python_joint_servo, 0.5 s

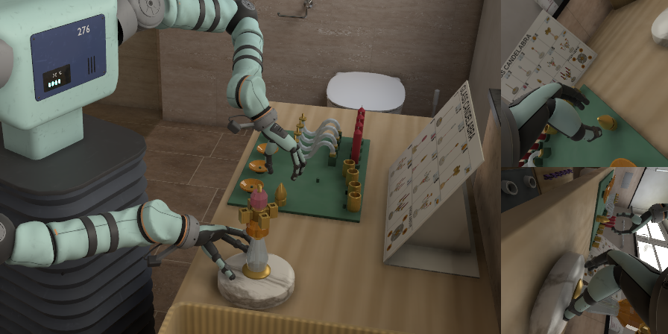R joints 40 29 -68 95 5 -29 -4, 468 35 41, 80 12 -59, -10 99 6, 79, tips 8 -7 104, 16 84 106, 3 86 105. L joints 27 77 -52 129 46 -79 106, 394 314 92, 0 0 -100, -97 -22 0, 44, tips 12 -11 105, 20 -68 106, 5 -68 106. Torso joints 290. Base. Camera 1036 -834 818, -47 74 -48, 84 55 2
right.servo_j([0.698, 0.508, -1.195, 1.659, 0.084, -0.507, -0.071])
right.gripper.move(0.079)
right.move_thumb(0.008, -0.007, 0.104)
right.move_index(0.016, 0.084, 0.106)
right.move_middle(0.003, 0.086, 0.105)
left.servo_j([0.476, 1.346, -0.904, 2.244, 0.799, -1.372, 1.857])
left.gripper.move(0.044)
left.move_thumb(0.012, -0.011, 0.105)
left.move_index(0.020, -0.068, 0.106)
left.move_middle(0.005, -0.068, 0.106)
torso.move(0.290)
base.move(0.000, 0.000, 0.000)

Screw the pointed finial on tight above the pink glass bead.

right.servo_j([0.704, 0.509, -1.203, 1.633, 0.083, -0.469, -0.075])
right.gripper.move(0.064)
right.move_thumb(0.014, 0.000, 0.106)
right.move_index(0.018, 0.083, 0.106)
right.move_middle(0.003, 0.084, 0.105)
left.servo_j([0.462, 1.318, -0.912, 2.218, 0.766, -1.353, 1.853])
left.gripper.move(0.045)
left.move_thumb(0.013, -0.011, 0.105)
